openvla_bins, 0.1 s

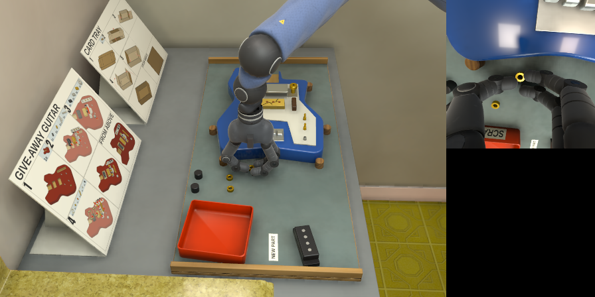R 75 57 1264, 5 75 66, 100 1 -9, 6, tips 0 -17 160, 15 14 161, -15 8 159. Base. Camera 911, -5 -74 -67

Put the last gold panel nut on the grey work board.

128 129 129 128 128 128 0 128 128 128 128 128 128 128 128 128 128 128 128
